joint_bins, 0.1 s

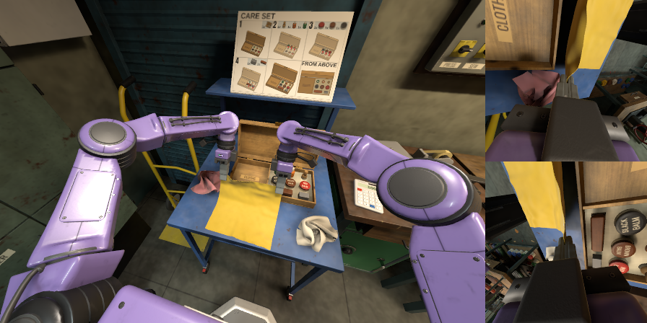R joints 116 -6 40 57 10 -105 -21, 517 -10 917, -38 -1 -92, 92 1 -38, 2. L joints 114 30 53 75 -14 -112 -20, 521 212 917, -38 0 -92, -92 -1 38, 2. Torso joints 692. Base. Camera 129 22 1413, 69 20 -69, 27 -96 0

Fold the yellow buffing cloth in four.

128 128 128 127 128 128 128 1 128 128 128 127 128 128 128 0 128 128 128 128
